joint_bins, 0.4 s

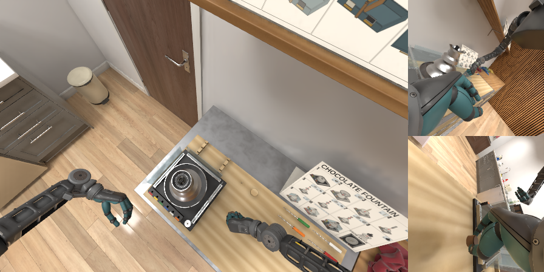R joints -28 47 -44 106 57 -13 -101, 174 -135 93, 51 10 -85, -22 98 -2, 10, tips 15 29 124, 17 63 125, 6 45 63, -10 42 56. L joints 0 66 -46 87 130 -87 -56, 160 312 261, -89 -32 -34, -34 94 1, 14, tips 15 -32 124, 21 -61 125, 4 -61 125, -13 -61 122. Torso joints 645. Base. Head 0 68. Camera 217 0 984, 37 0 -93, 0 -100 0

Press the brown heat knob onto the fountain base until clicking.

78 58 163 135 50 106 141 0 129 128 129 128 128 128 128 128 128 128 129 128 128 128 128 128 128 128 128 38 128 128 128 128 128 128 128 128 128 128 128 128 128 128 128 128 128 128
